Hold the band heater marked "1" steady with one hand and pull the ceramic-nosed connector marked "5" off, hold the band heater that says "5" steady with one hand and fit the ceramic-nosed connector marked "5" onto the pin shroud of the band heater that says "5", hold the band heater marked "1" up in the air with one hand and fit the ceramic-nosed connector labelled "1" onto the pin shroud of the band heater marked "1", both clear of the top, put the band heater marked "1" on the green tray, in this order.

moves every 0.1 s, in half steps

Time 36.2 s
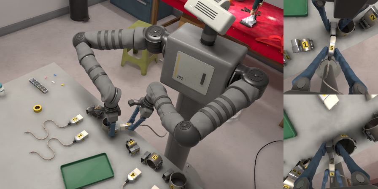C543 R484789484500600500469500595030e443702554 L509785489458590490481502598021e559704418

L496530499e496504507
R500500500 L499518499500498500500
hold
L500502500
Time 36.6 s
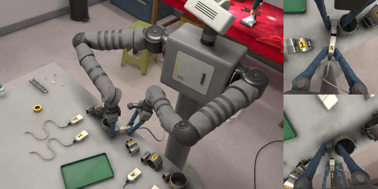C543 R484790484499600500470500595030e443702553 L508789489458590490481501598021e559705419

L500500500500500500500
hold
hold
hold
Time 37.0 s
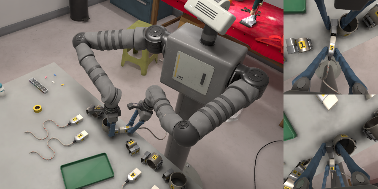C543 R484790484500600500470500595030e443702553 L508789489458590490481501598021e559705419

hold
hold
hold
hold
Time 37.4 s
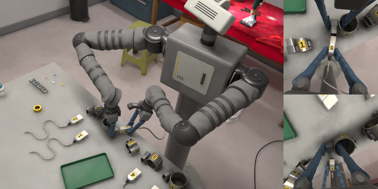C543 R484790484499600500470500595030e443702553 L508789489458590490481501598021e559705419

hold
hold
hold
hold
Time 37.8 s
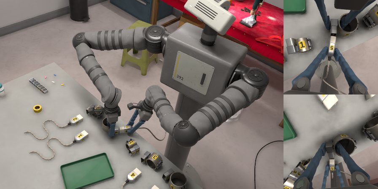C543 R484790484500600500470500595030e443702553 L508789489458590490481501598021e559705419

hold
hold
hold
hold
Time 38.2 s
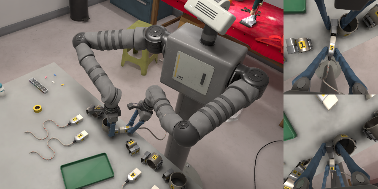C543 R484790484500600500470500595030e443702553 L508789489458590490481501598021e559705419

hold
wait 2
L497496500501500499500
L494496500504500496500
L490496498
